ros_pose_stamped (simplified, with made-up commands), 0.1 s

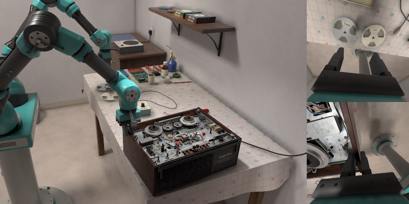R 582 -444 154, -2 -1 -100, -98 -19 3, 16. L 588 293 188, 0 0 -100, 12 -99 0, 70. Camera 390 -1438 825, 26 85 -46, 96 -28 2
right_pose: {position: {x: 0.5819, y: -0.4440, z: 0.1535}, orientation: {x: 0.771, y: -0.637, z: -0.005, w: 0.012}}
right_gripper: {position: 0.0164}
left_pose: {position: {x: 0.5881, y: 0.2928, z: 0.1876}, orientation: {x: 0.998, y: 0.060, z: 0.001, w: 0.001}}
left_gripper: {position: 0.0699}

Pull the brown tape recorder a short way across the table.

right_pose: {position: {x: 0.5819, y: -0.4450, z: 0.1505}, orientation: {x: 0.772, y: -0.636, z: -0.015, w: 0.017}}
left_pose: {position: {x: 0.5882, y: 0.2928, z: 0.1875}, orientation: {x: 0.998, y: 0.060, z: 0.001, w: 0.001}}
